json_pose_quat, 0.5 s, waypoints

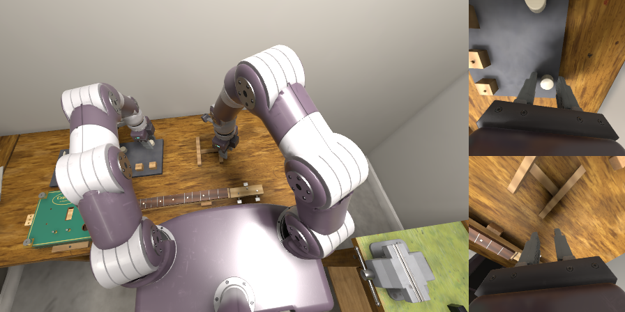R 395 -30 108, 0 0 -100, 80 -60 0, 31. L 530 290 29, 0 0 -100, 99 -14 0, 40. Base. Camera 8 -8 786, 47 -7 -88, -14 -99 0
{"right": {"position": [0.395, -0.030, 0.108], "rotation": [0.001, 0.895, 0.445, -0.002], "gripper": 0.031}, "left": {"position": [0.530, 0.290, 0.029], "rotation": [0.000, 0.754, 0.657, -0.003], "gripper": 0.040}, "base": [0.000, 0.000, 0.000]}

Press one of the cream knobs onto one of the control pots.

{"right": {"position": [0.395, -0.031, 0.108]}, "left": {"rotation": [0.000, 0.754, 0.657, -0.004], "gripper": 0.000}}
